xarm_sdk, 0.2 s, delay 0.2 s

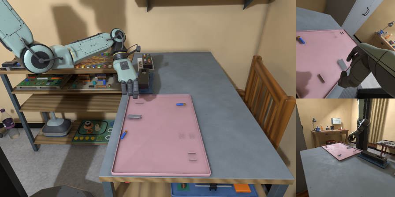R 522 139 889, 1 -1 -100, 12 -99 1, 25, tips 22 25 129, 22 87 130, 8 52 89, -13 48 80. Camera 433 -659 1359, 17 84 -52, 98 -22 -3
arm.set_servo_cartesian([522.2, 138.7, 889.0, 179.5, -0.8, 6.9])
arm.set_gripper_position(188)
arm.move_thumb(22.2, 25.2, 129.1)
arm.move_index(22.3, 87.4, 130.2)
arm.move_middle(7.9, 52.1, 89.0)
arm.move_ring(-13.3, 48.4, 79.6)

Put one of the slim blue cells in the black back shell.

arm.set_servo_cartesian([498.0, 70.8, 881.5, 180.3, -2.3, -10.6])
arm.set_gripper_position(190)
arm.move_thumb(21.9, 25.0, 129.7)
arm.move_index(22.3, 88.1, 130.3)
arm.move_middle(7.2, 52.2, 89.3)
arm.move_ring(-13.3, 48.3, 80.0)
